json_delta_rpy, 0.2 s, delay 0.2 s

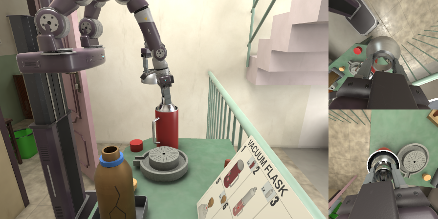R 486 -73 257, 14 4 -99, 26 -97 0, 45. L 391 157 366, -1 0 -100, 76 65 -1, 57. Base. Camera 520 -1014 539, -5 94 -33, 100 4 -2

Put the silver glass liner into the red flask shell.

{"right": {"position": {"x": 0.1, "y": 1.0, "z": -1.3}, "grip": 0.76}, "left": {"grip": 0.50}}
